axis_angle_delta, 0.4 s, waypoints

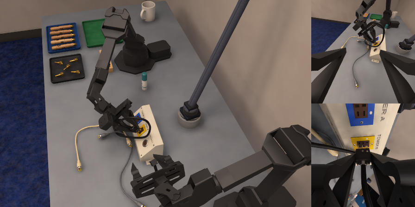R 259 11 86, -56 54 -63, -69 12 71, 25. L 320 264 248, 4 -91 -42, -100 -4 -1, 66. Camera 511 722 1034, -30 -62 -73, -91 42 1

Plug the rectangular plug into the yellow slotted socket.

right position: -0.5 -0.1 -0.3; rotation: -0.29 0.42 -0.86 0.3; gripper: 1.5
left position: 0.0 0.0 0.0
